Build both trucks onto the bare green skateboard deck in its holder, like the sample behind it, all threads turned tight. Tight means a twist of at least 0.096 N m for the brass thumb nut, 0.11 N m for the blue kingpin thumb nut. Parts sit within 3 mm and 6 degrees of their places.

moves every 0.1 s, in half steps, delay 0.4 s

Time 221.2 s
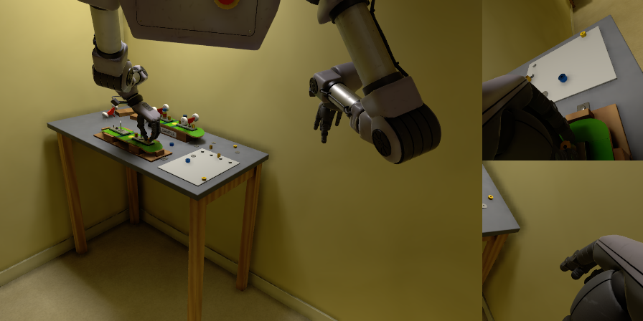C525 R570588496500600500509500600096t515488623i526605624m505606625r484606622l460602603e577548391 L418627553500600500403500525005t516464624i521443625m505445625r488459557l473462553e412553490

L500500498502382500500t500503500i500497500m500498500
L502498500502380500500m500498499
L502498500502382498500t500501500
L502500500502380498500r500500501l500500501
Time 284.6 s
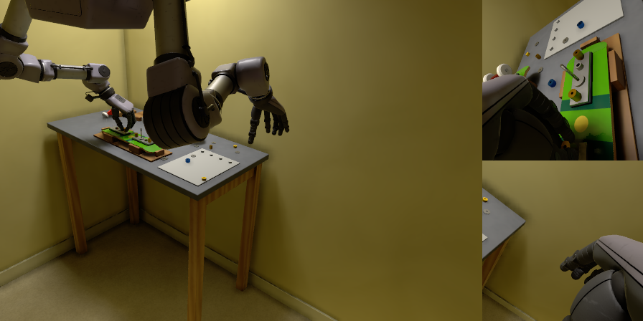C525 R522588480500600500557500582096t515488623i526605624m505606625r484606622l460602603e476548385 L388627575501599513400500507005t516463624i521443625m505444625r488459558l473461553e322554508

L503500501500468500500m500499500r500501501
L503500501499422503500
L504500499498390501500t500500499i500500499m500498500
L504500499502380499500t500501500i500499500m500498500
L504500501503376501500t500502500i500497500m500497500
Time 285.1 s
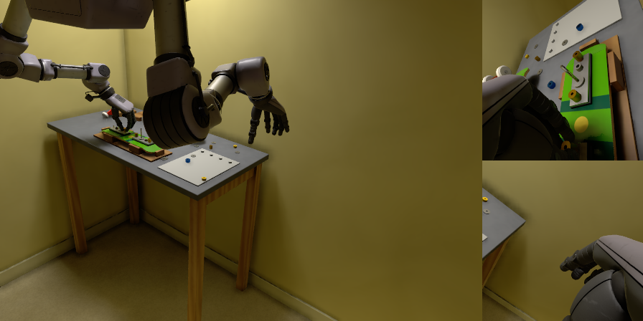C525 R522588480500600500557500582096t515488623i526605624m505606625r484606622l460602603e476548385 L388627575501599512400500506008t516465624i521441625m505444625r488458557l472461552e322554509

L504500501501374502500i500498500
L505500502501372502500t500501500
L501500504501370502500m500498500r500501504l500501503
L503500503503398503500r500501506l500501504
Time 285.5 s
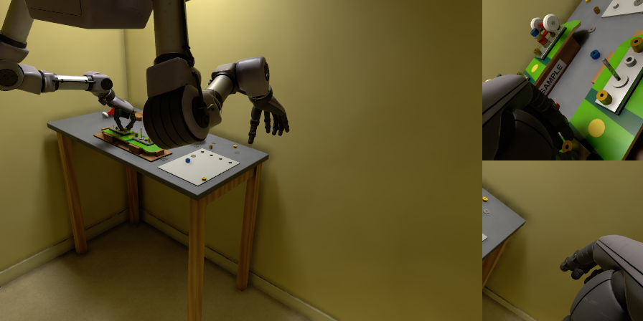C525 R522588480500600500557500582096t515488623i526605624m505606625r484606622l460602603e476548385 L388627575493599509422500437011t516467624i522440625m505441625r488459557l472461553e331559491

L501498502503444503500r500501506l500501505
Lr500500504
Lt499500500
Lr500500502l500500501
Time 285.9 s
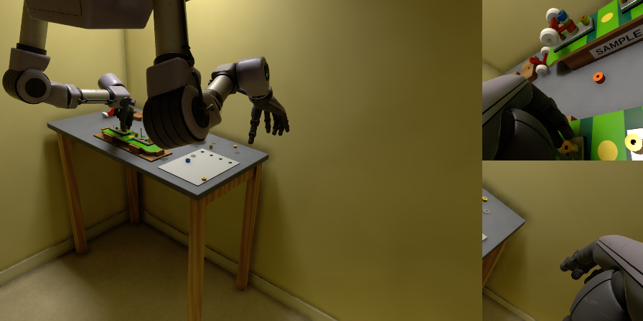C525 R522588480500600500557500582096t515488623i526605624m505606625r484606622l460602603e476548386 L389627576489599499505500400015t516468624i522438625m505438625r489460561l473462555e360565479

L503502501t500497500i500502500m500504500l500500501
Lt500495500i500504500m500505500
L500502500m500505500
L500500500500502500500t500501500i500504500m500505500
L500502500500528500500i500504501m500505500
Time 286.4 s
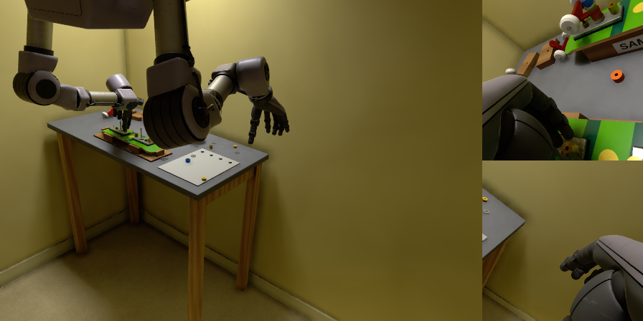C525 R522588480500600500557500582096t515488623i526605624m505606625r484606622l460602603e476548385 L388627576488599499513500401015t515468624i522438625m505438625r489460566l473462559e362565480

L499502498498574501500t501494499i500501500m500502499
L496502495498610501500t502486496i500502498m500503497r500499498l500500498
L495500493500624500500t502481494i500505497m500504497r500500497
L497498497501626497500t500484494i499507497m500505497r500500497l500500497
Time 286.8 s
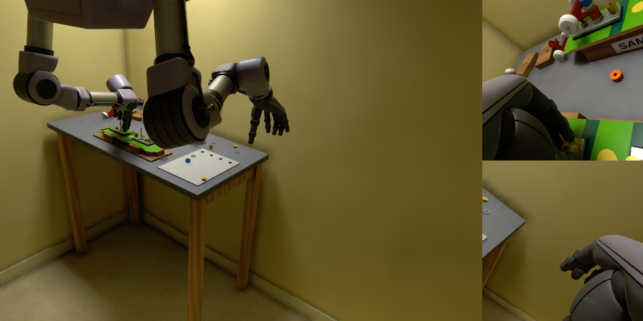C525 R522588480500600500557500582096t515488623i526605624m505606625r484606622l460602603e476548385 L389627576488599499512500401009t515467625i521442625m505443626r489460566l473462559e362565479

L496498499499628498500t500486495i499508497m500506497r500500497
L496498499499628498500m500507497r500500497l500500498
L498500501499626498500r500500497l500500498
L498498501499602498500t500486495r500500497l500500498
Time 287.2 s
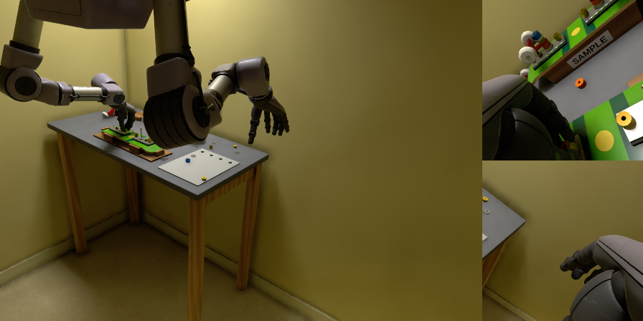C525 R522588480500600500557500582096t515488623i526605624m505606625r484606622l460602603e476548385 L388627575488599506450499413005t516463624i521442625m505444625r489460564l473462558e346562481

L498496501497554497500
L500498500m500506497r500499498l500499498
hold
L501498502500500500500
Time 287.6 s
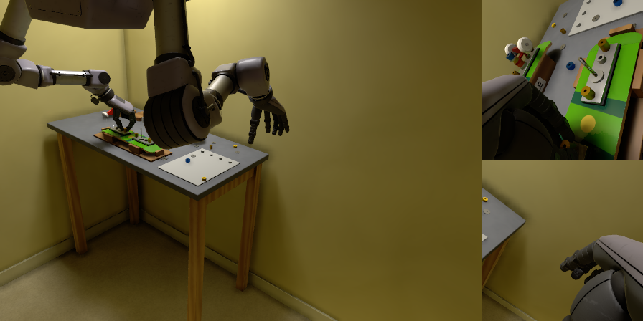C525 R522588480500600500557500582096t515488623i526605624m505606625r484606622l460602603e476548385 L388627575497599513401499484005t516463624i521442625m505444625r489460560l473462555e324556502

Lt499486495r500499499l500499498
Lt500493498i500504499m500503499l500500499
L500500500500498500500t501500500i500501500m500501500r500501500l500500501
L502500499500472500500t500501500i500499500m500499500r500501501
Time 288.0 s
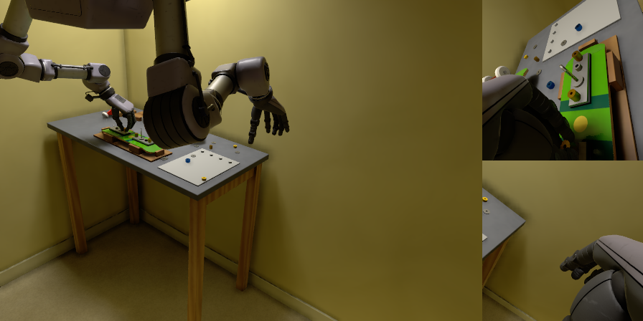C525 R522588480500600500557500582096t515488623i526605624m505606625r484606622l460602603e476548385 L388627575501599512400500508005t516463624i521442625m505444625r488459558l473461553e322554509

L504500499500426500500
L504500499500390500500t499500500i500499500m500499500
L506500500500374500500t500501500m500499500
L504500501501372502500t501502499i500498499m500497499
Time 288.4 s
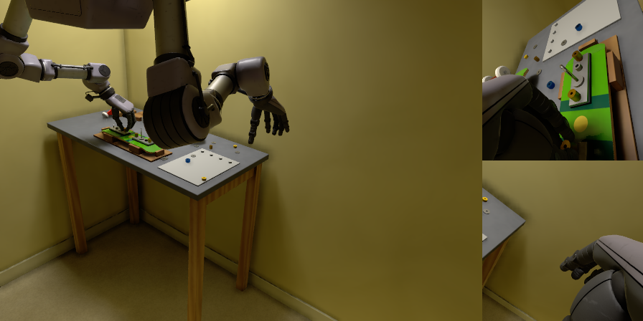C525 R522588480500600500557500582096t515488623i526605624m505606625r484606622l460602603e476548385 L388627575501599512400500508006t516464624i521442625m505444625r488459557l473461552e322554509

L504500501501372502500m500498499
L503500503503372501500t500501500i500499500m500497500r500500501l500501501
L504500505503374501500r500500503l500501503
L503498503503398503500i500500501r500501505l500501504
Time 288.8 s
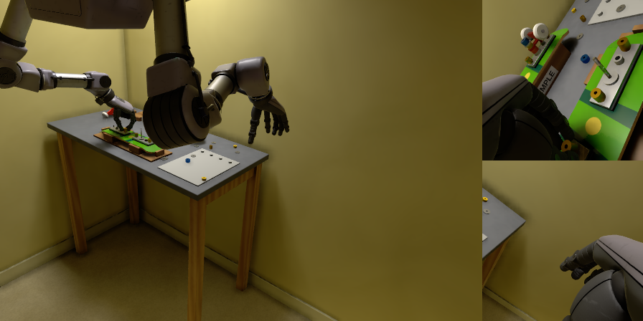C525 R522588480500600500557500582096t515488623i526605624m505606625r484606622l460602603e476548385 L388627575493599508422500437011t515467624i522440625m505442625r488459558l473461553e337560486

L503498501501444504500r500501506l500501504
Lt499501500m500499500l500500503
Lr500500503l500500502
hold
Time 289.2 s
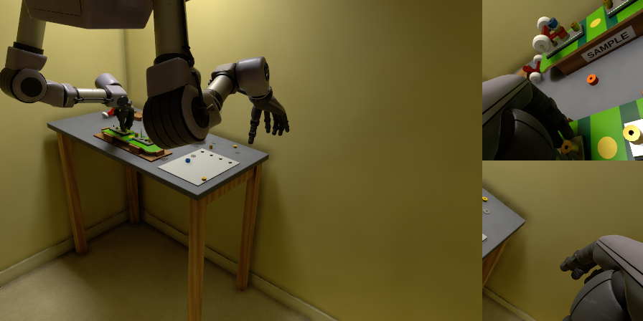C525 R522588480500600500557500582096t515488623i526605624m505606625r484606622l460602603e476548386 L389627575489599500499500400014t516468624i522439625m505439625r489459560l473462555e360565479

Li500499500l500500501
Lt500499500i500503500m500501500
L500500500500502500500t500495500i499506500m500504500
Lm500504500
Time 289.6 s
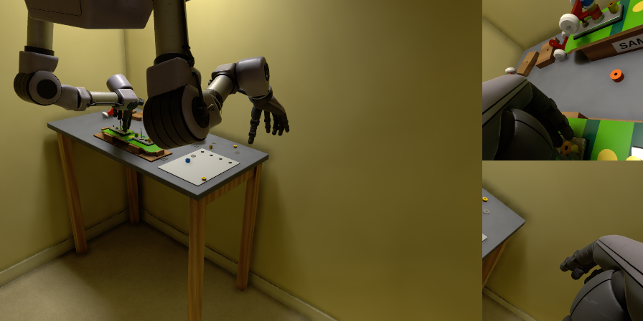C525 R522588480500600500557500582096t515488623i526605624m505606625r484606622l460602603e476548385 L389627575488599498513500401016t515469624i522438626m505438625r489460566l473462559e362565479

L500500500500502500500t500496500i499507499m500504500
L500502500500510500500t500501500i500501499m500505500
L499502498500550500500
L498502494500594500500t501495499i500504499m500500499
L495502493500618500500t501488496i499507498m500502498r500499498l500500498
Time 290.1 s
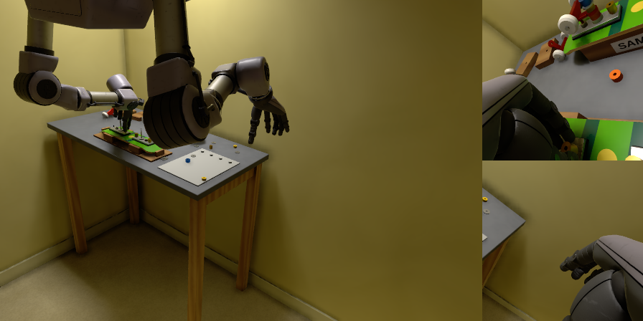C525 R522588480500600500557500582096t515488623i526605624m505606625r484606622l460602603e476548385 L389627575488599498512500401009t515466625i521443626m505442625r489460566l473462559e362565479

L496500495499626498500t501484495i499510497m500505497r500500497
L495500498499626498500t501484495i499511496m500507497r500500497l500500497
L496500499499628498500r500500497
L496500499499626498500t502485495i499511496r500500497l500500498
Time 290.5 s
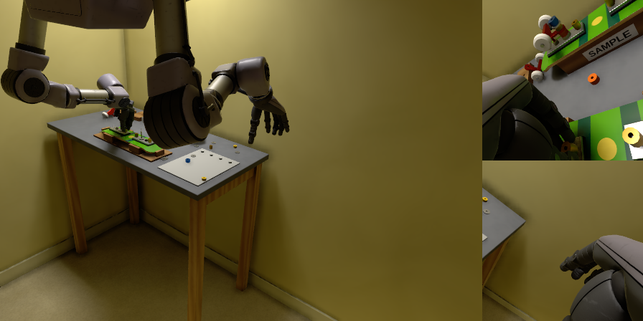C525 R522588480500600500557500582096t515488623i526605624m505606625r484606622l460602603e476548385 L389627575488599504469500405007t515466624i521443626m505444625r489460566l473462559e355564479

L496498499497620499500r500500497l500500498
L496498501497580499500
L500498500m500505498r500499497l500499498
hold
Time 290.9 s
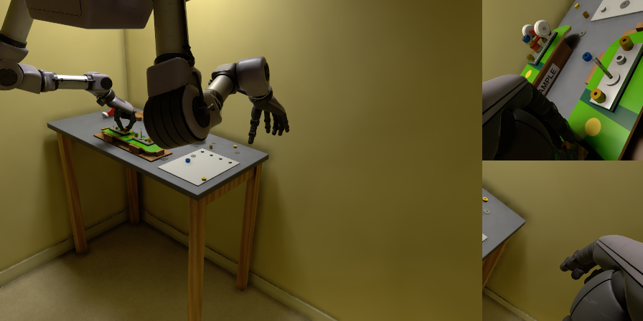C525 R522588480500600500557500582096t515488623i526605624m505606625r484606622l460602603e476548385 L388627575495599512407500462005t515464624i521444626m505445624r489460562l473462556e330558492

Lr500499498l500499498
hold
Lt501488496i499508497m500504498r500499499
Lt500496499i500503499m500501499r500500501
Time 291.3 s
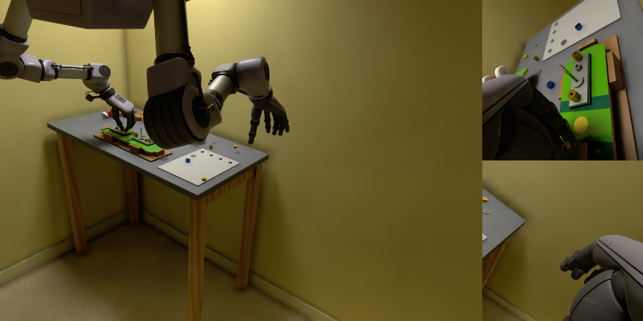C525 R522588480500600500557500582096t515488623i526605624m505606625r484606622l460602603e476548385 L388627575501599512400500508005t515464624i521444626m505444625r488459557l473461553e322554509

L500500500500492500500t500501500i500499500m500499500l500500501
L500500500500450500500
L502500499500406500500i500499500m500499500
L504500499500382500500t500501500m500499500
L503500503503374501500t500503500i500498500m500498500
L503500503503372501500t500504499i500497499m500497499
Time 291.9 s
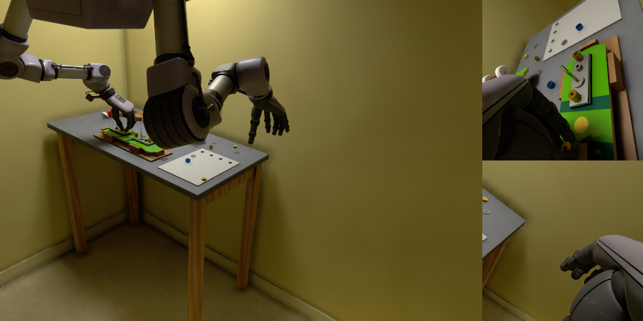C525 R522588480500600500557500582096t515488623i526605624m505606625r484606622l460602603e476548385 L388627575500599512400500502008t515466625i521442626m505443625r488459558l473461553e323555505

L504500501503372501500t500502500
L503500503501374502500m500499500
L504500505501382504500t500499500i500498500r500501502l500501502
L503498503503422503500m500499501r500501505l500501504
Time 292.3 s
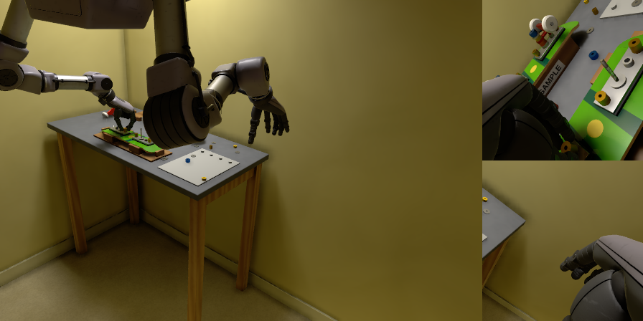C525 R522588480500600500557500582096t515488623i526605624m505606625r484606622l460602603e476548385 L388627575493599508422499437011t515467625i521441626m505441625r488459558l473461553e334560489

Lr500501506l500501504
L496500499501494502500r500500505l500501504
Li500501500r500500503
L501500502t500499500m500502500r500500502
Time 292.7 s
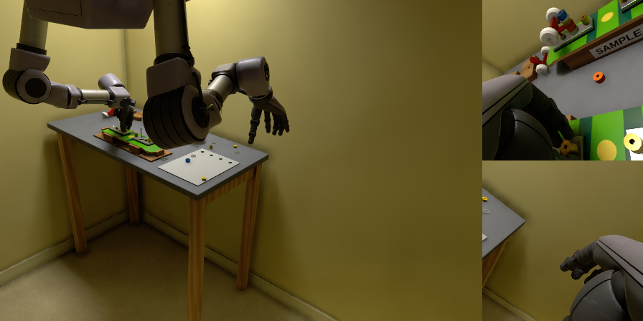C525 R522588480500600500557500582096t515488623i526605624m505606625r484606622l460602603e476548385 L388627575489599499498499400016t515469624i522438625m505439625r488459558l473461554e358565479

Lt500496500i500504500m500505500
Li500505500m500505500
L500502500498502501500t500496500i500505500m500505500
L500502500498510501500t500501500i500505500m500505500
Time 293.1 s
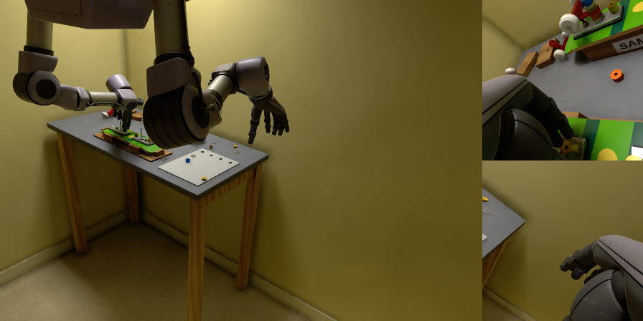C525 R522588480500600500557500582096t515488623i526605624m505606625r484606622l460602603e476548385 L388627575488599499513500401016t515469624i522437625m505438625r489460565l473463559e362565479

L499502498500550500500t501498499i500501499m500502499
L498502494500596500500t501491498i500502499m500503498r500500498l500499499
L495500493500620500500t501486496i500503498m500504497r500500497l500500497
L497500497500626500500i499506498m500505497r500500497
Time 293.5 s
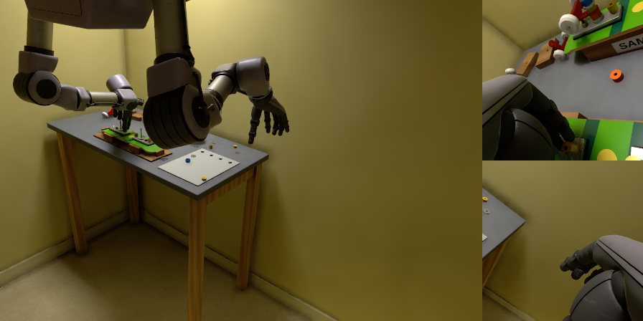C525 R522588480500600500557500582096t515488623i526605624m505606625r484606622l460602603e476548385 L389627576488599498512500401008t515466624i521442626m505443626r489460566l473463559e362565480

L497500499499624498500t500487495i499508497m500506497r500500497l500500498
L496500499499626498500r500500497l500500498
L496500499499628498500r500500497l500500498
L496498499499618498500m500506497r500500497l500500498
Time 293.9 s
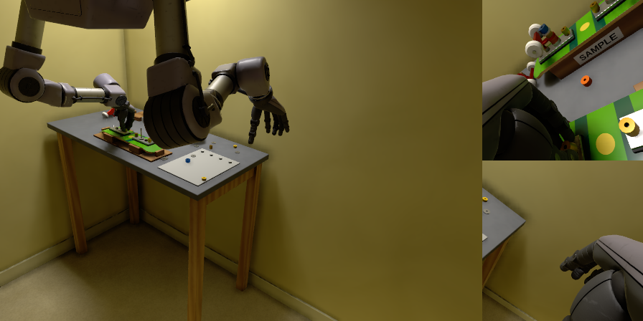C525 R522588480500600500557500582096t515488623i526605624m505606625r484606622l460602603e476548385 L388627575488599506449499414006t516464624i521442625m505444625r489460564l473462557e342562483

L498498501497580497500
L500498500r500499497l500499498
L500498500497506499500
L500498500
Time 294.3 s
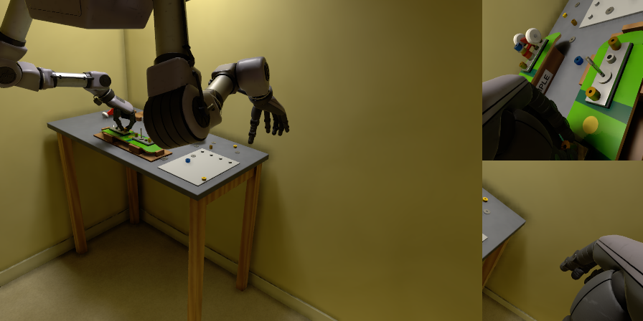C525 R522588480500600500557500582096t515488623i526605624m505606625r484606622l460602603e476548385 L388627575497599513401499484005t515464624i521443625m505444625r489460560l473463555e323555504

Lr500498499l500499499
hold
Lt501490497i500506498m500505498r500499500
Lt500497499i500502499m500502499r500501500
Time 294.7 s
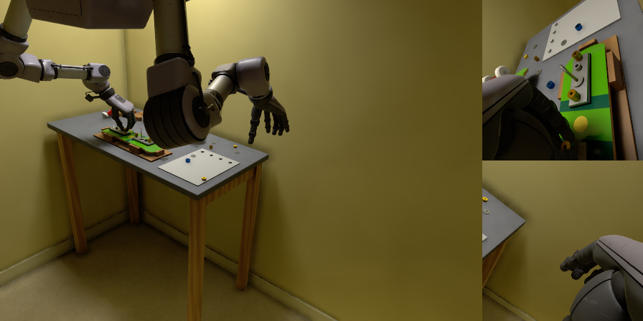C525 R522588480500600500557500582096t515488623i526605624m505606625r484606622l460602603e476548385 L388627575501599512400500508005t515464624i521443625m505444625r488459557l473462552e322554509

L500500500500490500500t500501500i500499500m500499500l500501501
L502500499501450502500r500501500
L504500499501406502500i500499500m500499500
L506500498500380500500t500501500m500499500
L504500501502374499500t500502500i500498500m500498500
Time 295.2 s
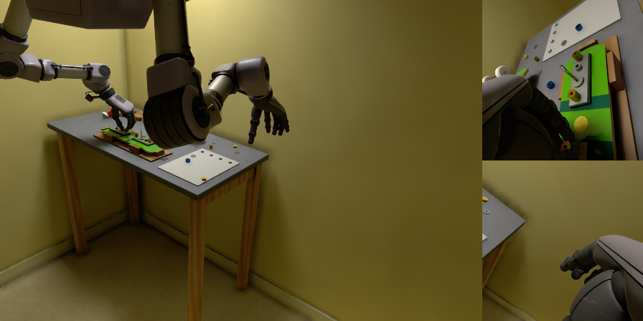C525 R522588480500600500557500582096t515488623i526605624m505606625r484606622l460602603e476548385 L388627575501599512400500507007t515465624i521442625m505444625r488458556l472461552e322554509

L505500502503374501500m500499499
L504500501501374502500i500499500
L505498502501374502500i500499500m500498500r500501505l500500503
L504498505503382501500l500501504
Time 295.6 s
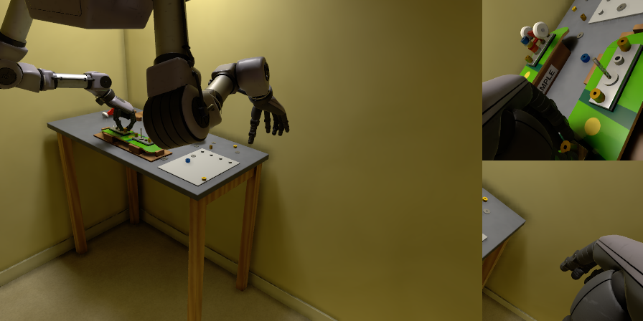C525 R522588480500600500557500582096t515488623i526605624m505606625r484606622l460602603e476548385 L388627575492599509423499437011t515467624i522440625m505441625r488458556l473462553e334560488

L503498503503422503500m500498500r500501506l500501504
L501500502t500501500m500499500r500501505l500500503
L497502499501492502500r500500504l500500503
hold
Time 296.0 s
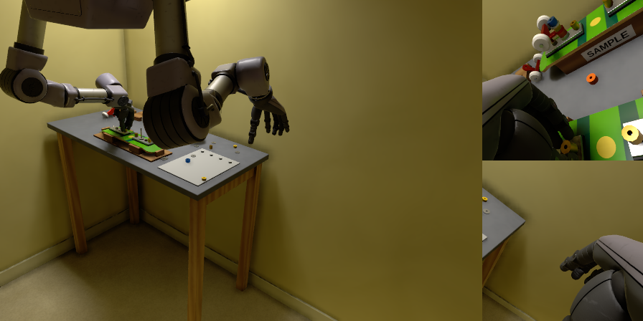C525 R522588480500600500557500582096t515488623i526605624m505606625r484606622l460602603e476548386 L388627575489599500489499401013t515467624i522439625m505440625r488459559l473462554e353564479

Lr500500501
Lr500500501
hold
Lt500498500i500503500m500502500
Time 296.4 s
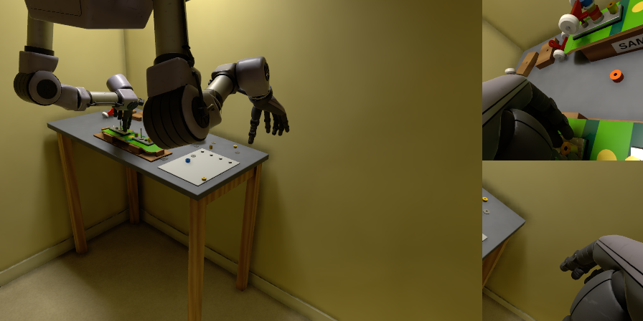C525 R522588480500600500557500582096t515488623i526605624m505606625r484606622l460602603e476548385 L389627575488599499513500401015t515468624i522438625m505439625r489460565l473463559e362565480

L500500500500502500500t500497500i500504500m500504500
Li500504500
L500500500498502501500t500497500i500504500m500504500
L500502500498528501500t500499500i500505500m500499500
L499502498500574500500t501498499i500502499m500501499
L496502495500610500500t501492497i500502498m500504498r500500498l500500498
L496500495500622500500t501487496i500504498m500507498r500500497
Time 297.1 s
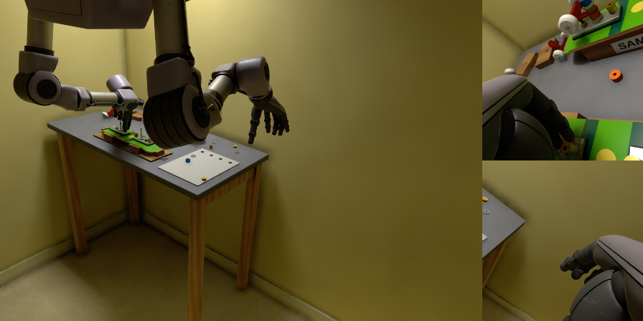C525 R522588480500600500557500582096t515488623i526605624m505606625r484606622l460602603e476548385 L389627575488599499513500401009t515466624i521442625m505442625r489460566l473463559e362565479

L497498497499628498500t500487496i499507497m500507497r500500497l500500497
L495498498499628498500r500500497
L496498499499626498500m500507497r500500497l500500498
L494500500499626498500r500500497l500500498
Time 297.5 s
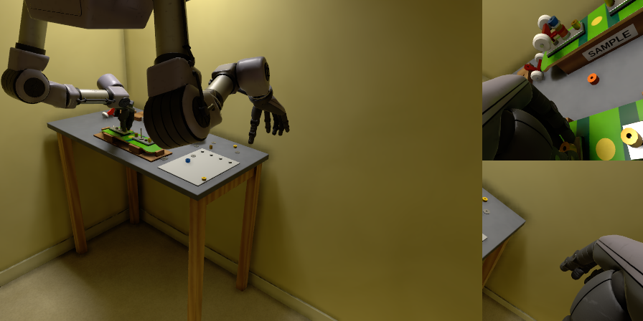C525 R522588480500600500557500582096t515488623i526605624m505606625r484606622l460602603e476548385 L389627575488599504460499408007t516464623i521443625m505442625r489460565l473463558e346562481

L496498501499598496500i500505499r500500497l500500498
L499496503499556496500
Lt499489496r500499497l500499498
hold
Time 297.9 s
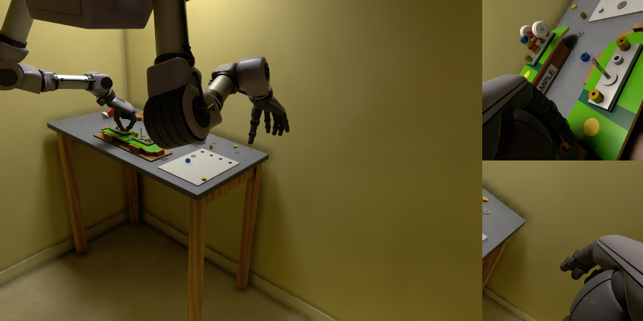C525 R522588480500600500557500582096t515488623i526605624m505606625r484606622l460602603e476548385 L388627575494599512407499464005t516463623i521444624m505443625r489460561l473463556e328558495

Lt498490496i500504498m500506497l500499498
Lt499495498i500502499m500503498l500500499
Lt500499500i500500501m500500501r500501501l500501501
L501500502501472502500t501500500i500499500m500499500
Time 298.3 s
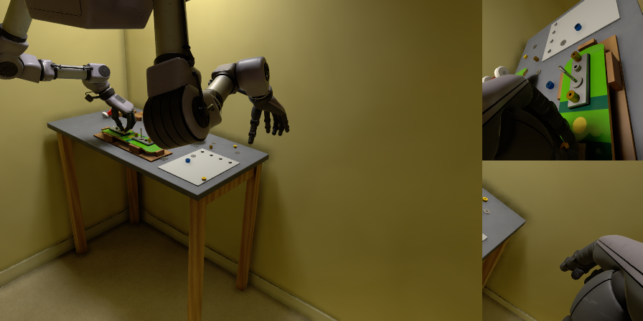C525 R522588480500600500557500582096t515488623i526605624m505606625r484606622l460602603e476548385 L388627575501599513400500508005t516463623i521445625m505443625r488459558l473462553e322554508

L503500501501426502500r500500501
L504500501500390500500t499500499i500500499m500499499
L504500501500374500500t499501500i500499500m500499500
L503500503502374499500t500501500m500498500
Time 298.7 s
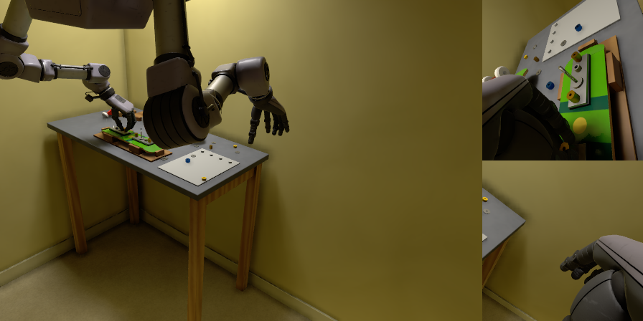C525 R522588480500600500557500582096t515488623i526605624m505606625r484606622l460602603e476548385 L388627575501599512400500508007t516465624i521444625m505442625r488459557l473462552e322554509

L503500503503372501500t500501500i500499500
L503500501501372502500
L503500503501374502500
L501498504501398504500t500499500
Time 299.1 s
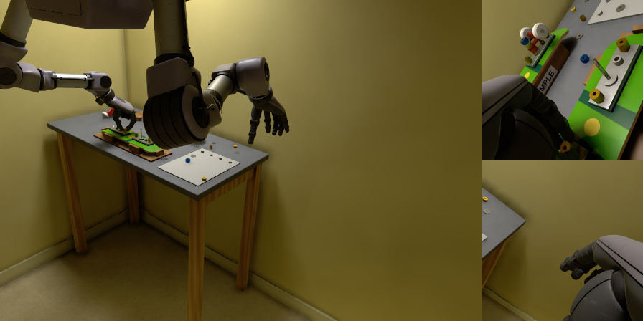C525 R522588480500600500557500582096t515488623i526605624m505606625r484606622l460602603e476548385 L388627575492599508422499437010t516466624i521441625m505441625r488459558l473462553e337560486

L503498501503444503500
Li500498500m500499500r500501502l500500502
L497502499t499501500r500501505l500500504
Li500498500r500501506l500500504
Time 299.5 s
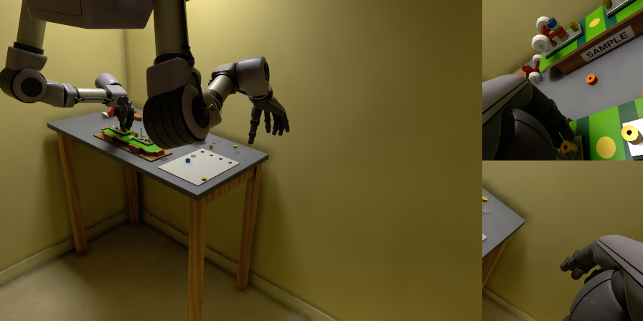C525 R522588480500600500557500582096t515488623i526605624m505606625r484606622l460602603e476548386 L388627575489599499499499400012t516467624i522441625m505439625r488459558l473462553e360565479

Lt499499501i500503500m500503500r500500506l500500504
L500500500498502501500t500497501m500504500
Li500504500m500504500
L500500500500502500500t500495500i500504500m500505500
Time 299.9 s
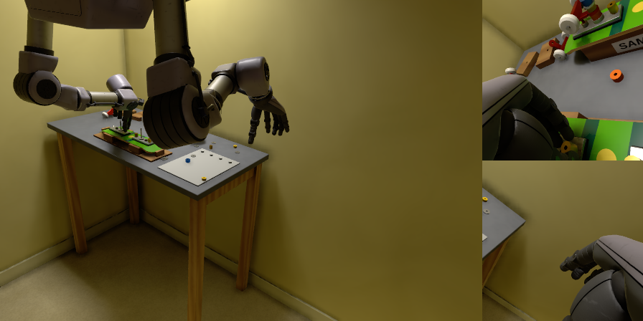C525 R522588480500600500557500582096t515488623i526605624m505606625r484606622l460602603e476548385 L389627575488599499513500401012t516466624i522439625m505439625r489460560l473463555e362565479

L499502498500528500500t500500499i500505500m500499500
L499502496500574500500t500495498i500501499m500501499
L496502495500610500500t501489496i500503498m500505497r500500498l500500498
L494500496500626500500t501483494i500506497m500508496r500500497
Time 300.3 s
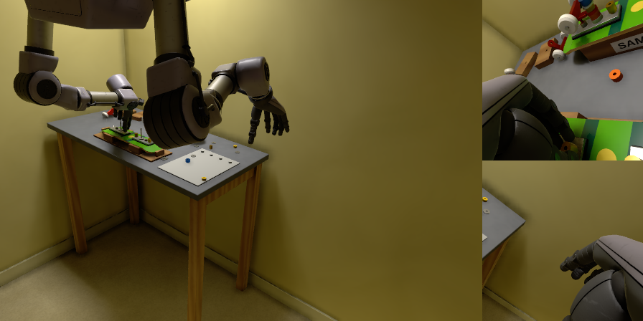C525 R522588480500600500557500582096t515488623i526605624m505606625r484606622l460602603e476548385 L389627576488599498512500401009t515466625i521442625m505442625r489460566l473463559e362565480

L495500498500626500500t501485495r500500497l500500497
L496500499499628498500i499507497m500507497r500500497
L496500499499628498500r500500497l500500498
L496498499499630498500t500486495r500500497l500500498
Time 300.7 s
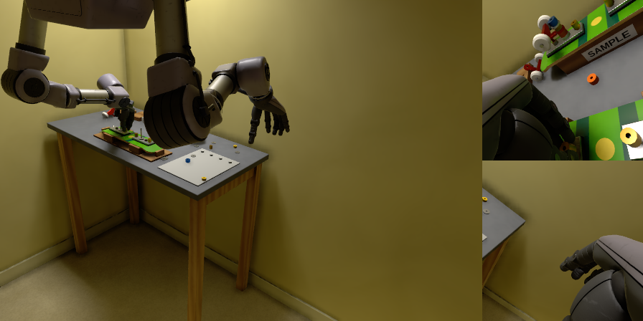C525 R522588480500600500557500582096t515488623i526605624m505606625r484606622l460602603e476548385 L388627575488599504460499408006t516464624i521443625m505442625r489460565l473463558e346562481

L498498501499600498500r500500497l500500498
L499498503499552496500
L501498502497518497500t499486496r500499498l500499498
hold
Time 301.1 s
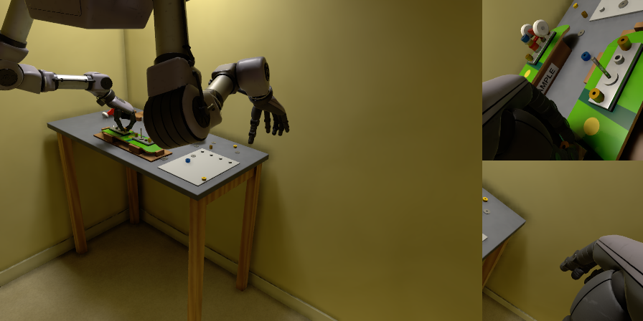C525 R522588480500600500557500582096t515488623i526605624m505606625r484606622l460602603e476548385 L388627575495599512404499473005t516463624i521443624m505443625r489460561l473463555e325556501

L503498501
Lt499486495r500499499l500499499
Lt500493497i500503499m500504498
L503500501500498500500t501500500i500499500m500501500r500501500l500500501
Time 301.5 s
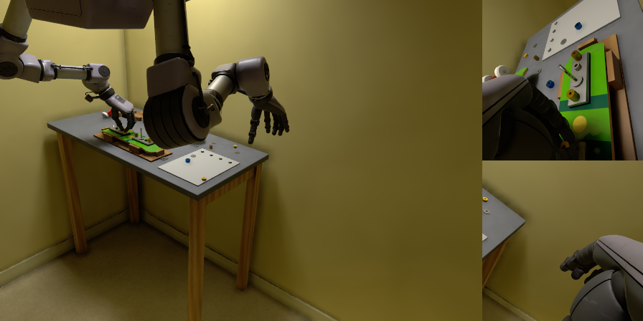C525 R522588480500600500557500582096t515488623i526605624m505606625r484606622l460602603e476548385 L387627575501599513400500508005t516463624i521443624m505443625r489460558l473462553e322554508

L503500501500472500500t500501500m500499500r500501501l500501501
L504500501500426500500i500499500
L504500499500392500500t499500500i500499500m500498500
L506500500503376501500
L504500501503372501500t500502500i500498500m500497500
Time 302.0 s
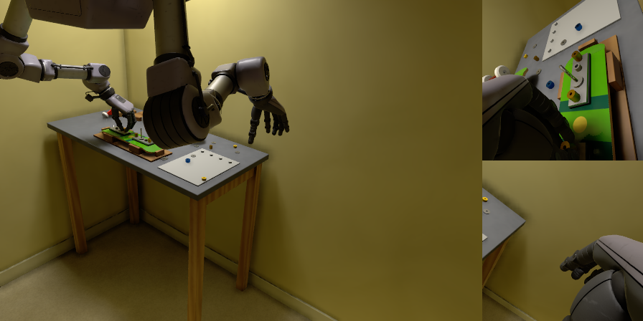C525 R522588480500600500557500582096t515488623i526605624m505606625r484606622l460602603e476548385 L388627575500599512400500501008t517465625i521442625m505442625r488459557l473461553e323555507

L504500501501372502500m500498500
L503500503501372502500i500499500
L504500505501372504500r500500502l500500502
L503500503503396503500r500501505l500501504
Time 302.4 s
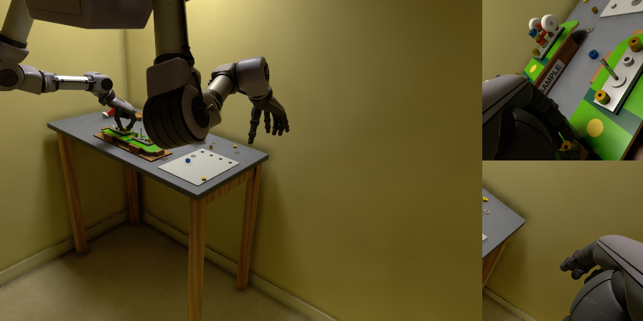C525 R522588480500600500557500582096t515488623i526605624m505606625r484606622l460602603e476548385 L388627575492599509422499437011t516466625i522441625m505440625r488459558l473462553e331559491

L501498502503446503500t500501500i500499501r500501506l500501505
L497500499501484502500r500500505l500500504
Li500499500r500500503
Lr500500502
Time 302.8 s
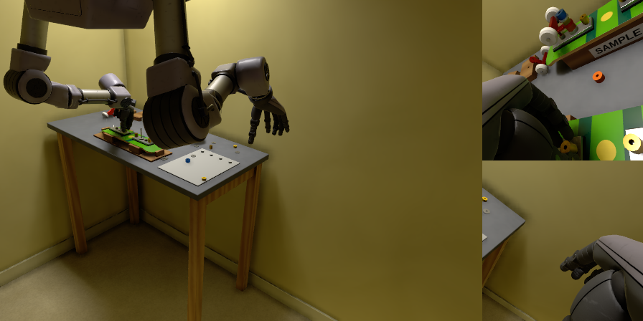C525 R522588480500600500557500582096t515488623i526605624m505606625r484606622l460602603e476548386 L389627575489599499506499400014t516468625i522439625m505439625r489460560l473462555e360565479

Lt500495500i500504500m500503500l500500501
Lt500494500m500505500
L500502500500502500500t499494500i500505500m500505500
Lt500499500i500502500m500502500
